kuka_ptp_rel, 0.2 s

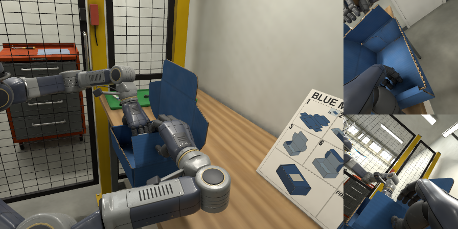R joints 23 78 -48 31 144 -102 -80, 571 -99 991, -18 83 -53, -11 52 85, 37, tips 15 23 124, 21 75 125, 4 75 125, -12 75 122, -28 78 110. L joints 38 87 -74 82 98 -76 -25, 523 100 870, -2 8 -100, -36 93 8, 84, tips 15 11 123, 21 -85 125, 4 -92 124, -12 -83 122, -27 -84 109. Torso joints 402. Base. Camera 453 -670 1321, 24 88 -40, 97 -24 6

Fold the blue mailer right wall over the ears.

R: PTP_REL {A1 0.03, A2 1.54, A3 -2.25, A4 2.01, A5 -3.67, A6 1.19, A7 0.63}
R: GRIP(40.3)
R: SET_thumb({thumb_x -0.5, thumb_y -1.6, thumb_z -0.4})
L: PTP_REL {A1 -0.10, A2 0.01, A3 -0.03, A4 -0.10, A5 -0.01, A6 0.00, A7 0.00}
L: GRIP(73.3)
L: SET_thumb({thumb_x 0.0, thumb_y 1.2, thumb_z 0.4})
L: SET_index({index_x -0.1, index_y -1.1, index_z 0.8})
